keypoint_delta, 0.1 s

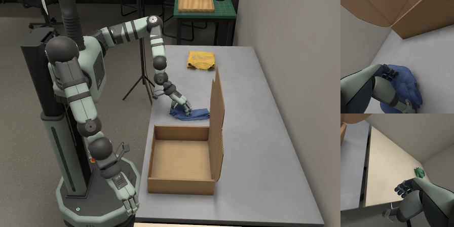R -132 782 531, 0 100 1, 66 0 -75, 50, tips 13 8 104, 17 70 105, 3 71 105, -11 71 102. L 48 908 1139, 6 100 -2, -92 6 39, 79, tips 12 8 104, 18 -82 105, 3 -85 105, -11 -83 102. Base. Camera 1702, 0 63 78, 100 0 0

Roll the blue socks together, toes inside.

R500500500t500501500i500499500m500499500r500500500 L502501499509499496490500504t500493501i500503500m500505500r500503500
